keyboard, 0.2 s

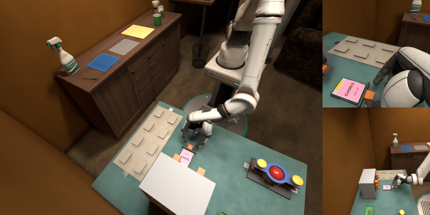R 98 678 329, -26 86 -44, -87 0 50, 23, tips 21 35 176, 22 96 178, 9 62 105, -14 57 94, -30 56 84. Base. Camera 719, -5 78 62, 100 7 0

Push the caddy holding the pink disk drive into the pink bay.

> d1 x2 thumb -1 -3 1 index -1 4 1 middle 0 0 3 ring 0 0 2 little 0 0 2
